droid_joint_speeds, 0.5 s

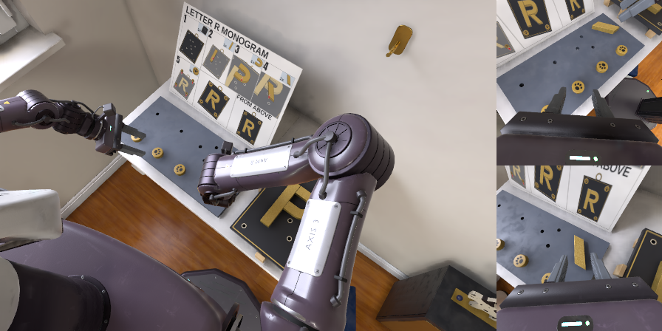R joints 102 0 -131 109 -43 -38 -8, 454 51 70, 57 21 -79, 35 -94 0, 44. L joints -16 93 -17 108 -28 19 -130, 423 328 71, 32 -55 -77, -86 -50 0, 50. Torso joints 744. Base. Camera 125 -172 906, 39 20 -90, 41 -91 -2

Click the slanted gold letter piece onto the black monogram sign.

[-0.22, 0.04, 0.02, -0.22, 0.09, -0.08, -0.24, 0.60, 0.00, 0.01, 0.00, 0.00, 0.00, 0.00, 0.01, 0.55, -0.002, 0.000, 0.000, 0.000]
